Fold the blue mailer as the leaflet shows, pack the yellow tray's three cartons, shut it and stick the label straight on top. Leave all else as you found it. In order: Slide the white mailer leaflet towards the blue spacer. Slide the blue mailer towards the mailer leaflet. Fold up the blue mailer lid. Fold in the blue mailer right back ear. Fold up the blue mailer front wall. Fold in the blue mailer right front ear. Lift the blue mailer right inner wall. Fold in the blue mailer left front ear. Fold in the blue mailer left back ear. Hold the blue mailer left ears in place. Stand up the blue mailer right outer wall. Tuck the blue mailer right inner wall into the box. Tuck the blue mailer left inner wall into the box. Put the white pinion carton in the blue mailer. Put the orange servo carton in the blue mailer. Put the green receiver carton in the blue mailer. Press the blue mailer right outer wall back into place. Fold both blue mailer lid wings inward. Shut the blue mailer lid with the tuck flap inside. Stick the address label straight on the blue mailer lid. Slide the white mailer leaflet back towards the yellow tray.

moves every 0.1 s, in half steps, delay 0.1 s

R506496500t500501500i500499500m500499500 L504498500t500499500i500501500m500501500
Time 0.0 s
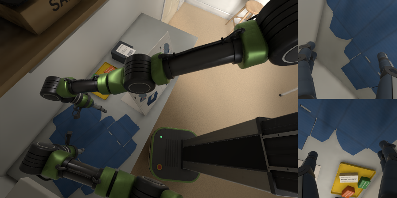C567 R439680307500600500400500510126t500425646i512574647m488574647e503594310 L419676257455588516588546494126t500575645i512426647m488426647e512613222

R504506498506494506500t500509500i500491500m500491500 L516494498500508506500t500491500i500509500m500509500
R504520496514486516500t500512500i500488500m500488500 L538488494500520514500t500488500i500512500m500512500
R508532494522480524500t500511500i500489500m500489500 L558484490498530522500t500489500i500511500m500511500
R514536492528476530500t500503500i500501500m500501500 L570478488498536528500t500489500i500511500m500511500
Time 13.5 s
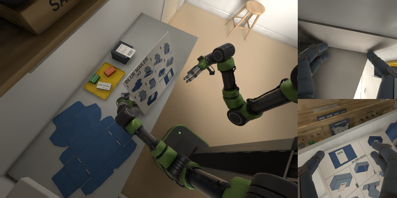C567 R578675365445580476460450423100t500441646i512558646m488558646e641665302 L496699335543568560415508552080t500550645i512452646m488454647e552664236

L519496507496524498500t500493500i500505500m500502500
L519496511t500496500i500503500m500499500
L516496513t500500501i500499500m500497500
L515496514t500502500
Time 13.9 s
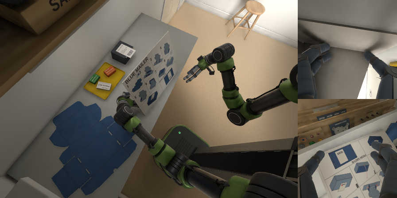C567 R578675366446580476460450423100t500441646i512558646m488558646e641666303 L498699336549568554420509560071t500544645i512456646m488457647e550663238

L512498511i500498500m500497500
L508498509t500502500i500498500m500497500
Lt500503500i500497500m500496500
Lm500496500
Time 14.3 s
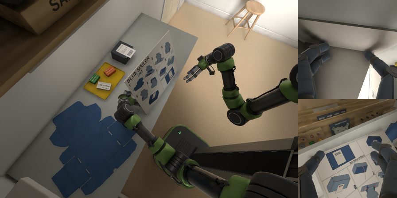C567 R578675365445580476460450423100t500441646i512558646m488558646e641665302 L500699338550568554421510561075t500547645i512454646m488455647e549663239

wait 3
Lm500501500
hold
R503500498
hold
hold
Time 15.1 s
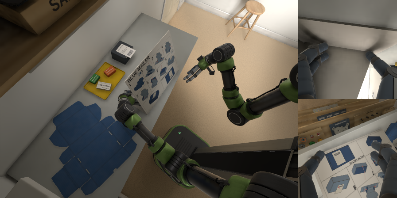C567 R578675365445580476460450423100t500441646i512558646m488558646e641665302 L500699338550568554421510560080t500549645i512452646m488452647e549663239

hold
hold
L509500513
L519500528
L528498541
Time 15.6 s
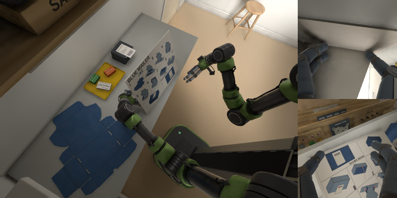C567 R578675365445580476460450423100t500441646i512558646m488558646e641665302 L500699339550568554421510561080t500549645i512452646m488452647e549663240

L533498548
L533500548
L533500548
L533500548
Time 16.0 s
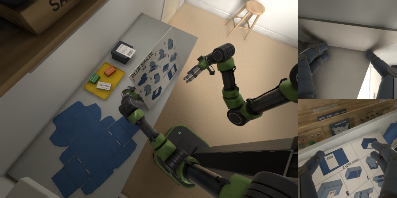C567 R578675365445580476460450423100t500441646i512558646m488558646e641665302 L504699346550568553421510561080t500549645i512452646m488452647e549662242

L533498548
L534498550
L531498546
L524498535
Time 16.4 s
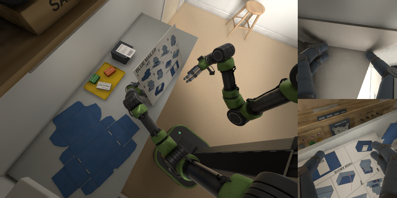C567 R578675365445580476460450423100t500441646i512558646m488558646e641665302 L510699355550568554421510561080t500549645i512452646m488452647e549661246

hold
hold
hold
hold
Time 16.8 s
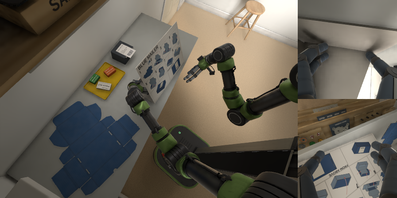C567 R578675365445580476460450423100t500441646i512558646m488558646e641665302 L511699357550568553421510561080t500549645i512452646m488452647e549661247

hold
L515500522
L530500545
L543500567
L549498576
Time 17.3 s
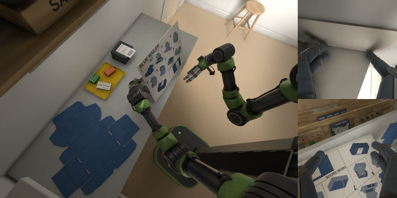C567 R578675365445580476460450423100t500441646i512558646m488558646e641665302 L514699361550568554421510561080t500549645i512452646m488452647e549660248

L550498577
L550498577
L550500577
L550498577
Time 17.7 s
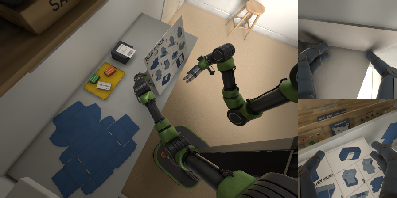C567 R578675365445580476460450423100t500441646i512558646m488558646e641665302 L521699373550568553421510561080t500549645i512452646m488452647e549658255

L550500577
L550498577
L552498576
L552498576
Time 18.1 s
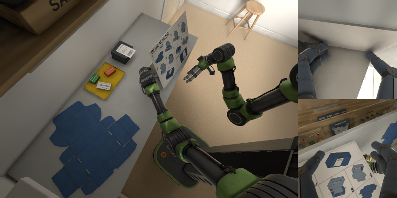C567 R578675365445580476460450423100t500441646i512558646m488558646e641665302 L529699386550568553421510561080t500549645i512452646m488452647e549653266

L552500576
L550498577
L550498577
L549498576
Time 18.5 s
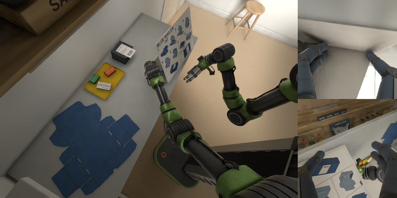C567 R578675365445580476460450423100t500441646i512558646m488558646e641665302 L536699397550568553421510561080t500549645i512452646m488452647e549649274

L550498577t500501500
L548498571
R501498497 L536498553
L522498529
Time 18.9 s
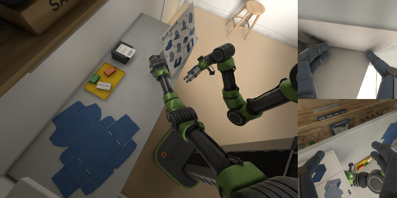C567 R578675365445580476460450423100t500441646i512558646m488558646e641665302 L543699409550568554421510561080t500549645i512452646m488452647e550640285

hold
hold
hold
hold
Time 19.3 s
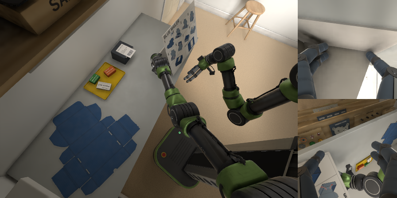C567 R578675365445580476460450423100t500441646i512558646m488558646e641665302 L545699412550568554421510561080t500549645i512452646m488452647e551636290

hold
hold
hold
L498498497
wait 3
R488504493506514501500 L483492478t500504500i500496500m500496500
R477508487511528505500 L466486458t500514500i500488500m500487500
R466514482514540507500 L449478435t500518500i500480500m500480500
